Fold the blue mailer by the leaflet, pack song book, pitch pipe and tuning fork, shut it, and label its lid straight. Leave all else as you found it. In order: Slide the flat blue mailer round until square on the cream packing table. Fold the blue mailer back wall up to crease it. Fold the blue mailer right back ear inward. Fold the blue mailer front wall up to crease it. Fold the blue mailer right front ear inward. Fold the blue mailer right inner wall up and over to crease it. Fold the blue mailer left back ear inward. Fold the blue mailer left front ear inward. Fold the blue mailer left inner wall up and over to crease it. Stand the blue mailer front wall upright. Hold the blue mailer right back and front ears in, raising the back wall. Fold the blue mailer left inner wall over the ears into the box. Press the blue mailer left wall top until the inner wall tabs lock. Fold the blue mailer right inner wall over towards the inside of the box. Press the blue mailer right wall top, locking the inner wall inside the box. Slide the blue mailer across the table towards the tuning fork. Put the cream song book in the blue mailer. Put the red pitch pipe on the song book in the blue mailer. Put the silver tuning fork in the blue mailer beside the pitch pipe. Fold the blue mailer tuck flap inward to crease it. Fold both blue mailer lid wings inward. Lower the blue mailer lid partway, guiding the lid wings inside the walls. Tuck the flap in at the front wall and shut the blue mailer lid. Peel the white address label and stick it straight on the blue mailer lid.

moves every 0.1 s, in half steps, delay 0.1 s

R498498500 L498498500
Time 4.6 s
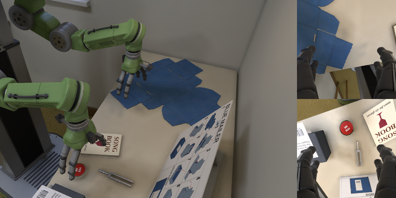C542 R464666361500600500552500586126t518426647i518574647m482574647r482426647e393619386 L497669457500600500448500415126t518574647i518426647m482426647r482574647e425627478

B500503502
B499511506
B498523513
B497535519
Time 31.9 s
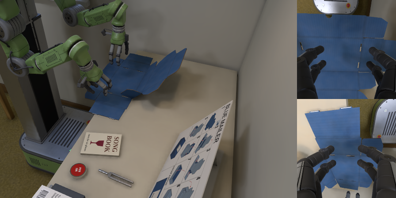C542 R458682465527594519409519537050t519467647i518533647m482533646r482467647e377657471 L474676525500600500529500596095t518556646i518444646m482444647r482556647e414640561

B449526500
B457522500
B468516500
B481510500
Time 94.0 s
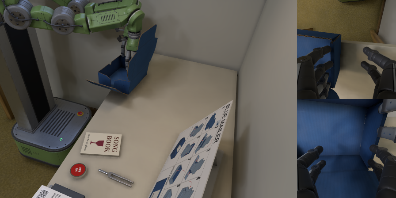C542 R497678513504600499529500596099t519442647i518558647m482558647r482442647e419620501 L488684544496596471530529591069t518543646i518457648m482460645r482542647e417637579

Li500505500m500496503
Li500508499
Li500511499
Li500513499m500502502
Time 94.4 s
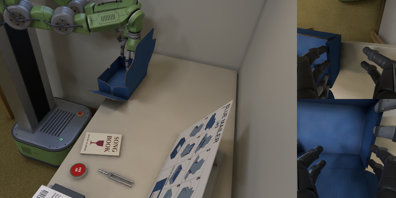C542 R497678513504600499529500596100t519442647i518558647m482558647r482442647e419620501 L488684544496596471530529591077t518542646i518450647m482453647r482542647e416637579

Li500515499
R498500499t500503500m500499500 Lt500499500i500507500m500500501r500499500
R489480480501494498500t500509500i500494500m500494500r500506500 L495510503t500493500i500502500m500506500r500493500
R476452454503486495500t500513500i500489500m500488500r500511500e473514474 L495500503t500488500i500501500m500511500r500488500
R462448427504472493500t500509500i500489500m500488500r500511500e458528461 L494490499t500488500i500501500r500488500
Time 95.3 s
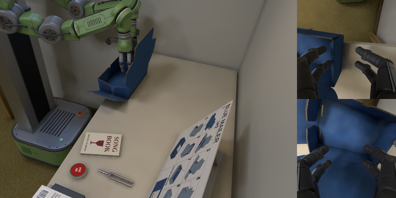C542 R488669495511599505501495600071t519455647i518542647m482541647r482458647e406628491 L488681543497597475532525591060t518527646i518450646m482457647r482528647e416636578

R444488396507448488500t500508500i500495500m500496500r500505500 L500466426512506489500t500499501i500499500m500499500r500499501e512488464
R444488396507448488500t500501499m500496499r500504499 L495484419509502494500t500506504i500489502m500491503r500509505e511492462
R444488398507446488500t500511498i500479496m500480496r500521496e481506474 L490496416505500495500i500488503m500490504e511496462
R445488400505446488500t500504500i500498500m500499500r500502500e471496458 L486510419i500506500m500503501
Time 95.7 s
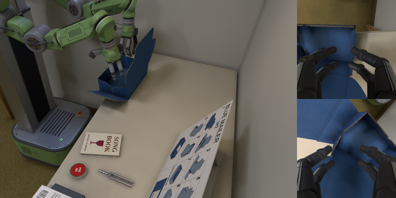C542 R476666474517597515463492593057t519462647i518535647m482534647r482465647e395634482 L488673529504599483539514591037t518520646i518466646m482471646r482516645e418633571

R445490400507448488500m500505501 L483520422i500512500
R449500399517456486500t500499501m500509502 L487516446500500500500i500512500m500505500
R454516396531466484500e492482434 L492508477i500505500m500505500e503502489
R459536401540474478500m500501500e491486428 Li500504500e501506498
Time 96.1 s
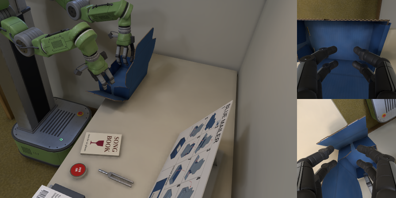C542 R464665454519594529432492573049t519466647i518531647m482532647r482469647e390632472 L485676514505599485539512591032t518522647i518474646m482474647r482522647e419633564

R464556410540480470500i500501500
R472580435533486459500 L499500502
R481596457525490449500
R489578480512496458500
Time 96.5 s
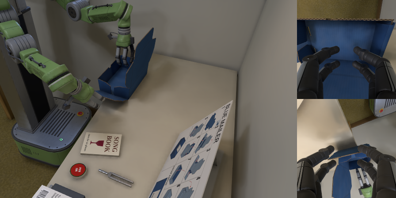C542 R457675436531577556419490558050t519467647i518533647m482533647r482467647e387633459 L485676513505599485539512591028t518522647i518478646m482478646r482522647e419634564

R497536495503500479500
R500506502
hold
hold
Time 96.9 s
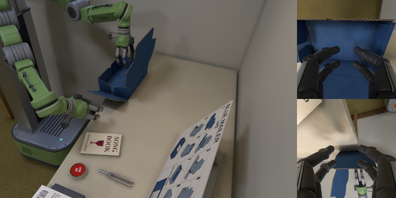C542 R456685433543566561417503556050t519467647i518533647m482533647r482467647e383640457 L485676513505599485539512591028t518522647i518478646m482478646r482522647e419634564

hold
R499498502
R498498507 L497496505
hold
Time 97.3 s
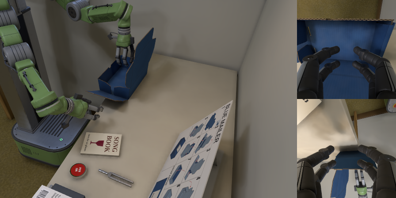C542 R456685433543566561417503556050t519467647i518533647m482533647r482467647e383640457 L485677513505599485539512591028t518522647i518478646m482478646r482522647e419634564

L497498505
hold
hold
L507538502
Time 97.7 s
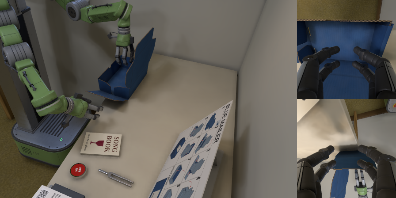C542 R456685434543566561417503556050t519467647i518533647m482533647r482467647e383640458 L485676514505599485539512591028t518522647i518478646m482478646r482522647e419634564

L513578503
L514596505
L513586503
L507566502
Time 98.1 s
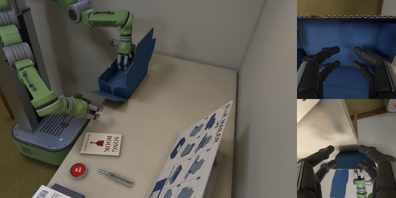C542 R456685434543566561417503556050t519467647i518533647m482533647r482467647e383640458 L487689514505599485539512591028t518522647i518478646m482478646r482522647e420637564

R499496502 L500540502
L499520502
hold
hold
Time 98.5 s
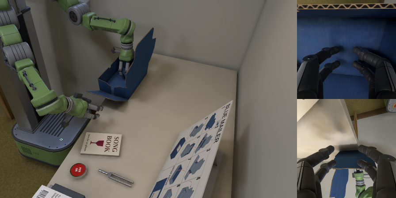C542 R456685434543566561417503556050t519467647i518533647m482533647r482467647e383640458 L489697514506599485539511591026t519520646i518478646m482478646r482522647e420639564

Lt500503501
R503504503 Lt500504502
R505522521
R509536539501502504500 Lt499505502
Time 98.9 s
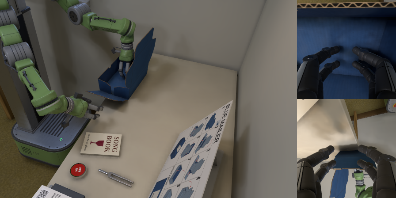C542 R456685434543566561417503556050t519467647i518533647m482533647r482467647e383640458 L489697514505599486539511591026t519520645i518478646m482478646r482522647e421639564

R516526550503508512500 Lt499505503
R523502550505516521500 Lt499505503
R527472543506526534500 Lt499506503
R525454533509534543500
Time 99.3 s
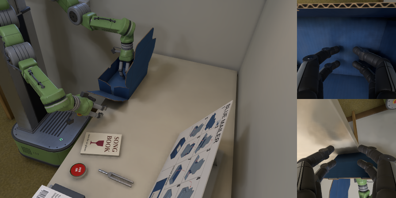C542 R460690443541568560421495560050t519467647i518533647m482533647r482467647e383643463 L489697514505599486539511592026t519520646i518478646m482478646r482522647e421639564

R517454529509538547500
R509466529510538549500 Lt499507503
R503474530510538549500
R501478531509538547500
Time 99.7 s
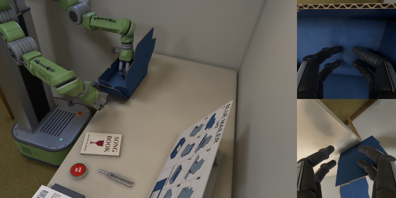C542 R463682449533577555445468577050t519467647i518533647m482533647r482467647e386638466 L489697514505599486539511592026t519520646i518478646m482478646r482522647e421639564

R502478534509542545500 Lt499507503
R501480539507544544500 Lt499508503
R501480547504548540500
R501482553503550536500
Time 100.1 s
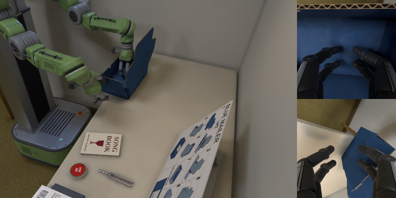C542 R463677456523582552483451585050t519467647i518533647m482533647r482467647e388633469 L489697514505599486539511592027t519521646i518478646m482478646r482522647e421639564

R502482559502552534500
R505486563502548533500 Lt499508503
R511496561496532524500m500501500 Lt499509503
R516506558485512514500
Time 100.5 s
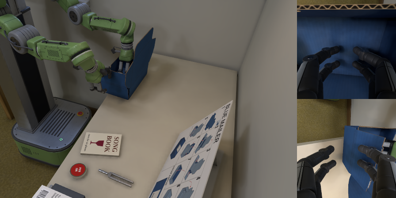C542 R464674467520587546526450583050t519467647i518533647m482533647r482467647e385630476 L489697514505599486539511592027t519521646i518478646m482478646r482522647e421639564

R520516555466502514500
R521522551451500518500
R517528545444500522500 Lt499509503
R515530535445500520500
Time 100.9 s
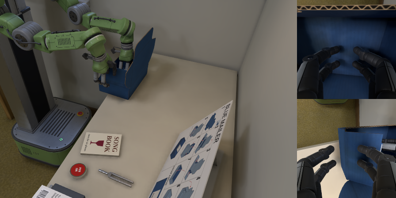C542 R467677477511596525536473589049t519467647i518531646m482532646r482467647e388630482 L489697514505599486539511592028t518522646i518478646m482478646r482522647e421639564

R509520520464500513500i500503501
Ri500504501
hold
Ri500504500 Lt499510503
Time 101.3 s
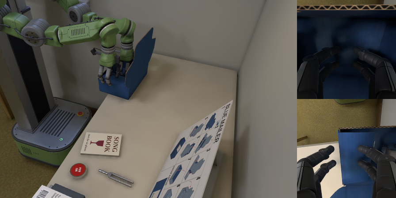C542 R469680481500600500538500593049t519467647i518531646m482533647r482467647e393629488 L489697514505599486539511592027t518521646i518478646m482478646r482522647e421639564

R500506500500500498500t500503500i500499500m500497500r500503500 Lt499510503
R499522504500500490500t500505500i500496500m500495500r500505500
R499536504499498478500t500505500r500505500
R496544501496498468500t500506500i500496501m500495500r500505500
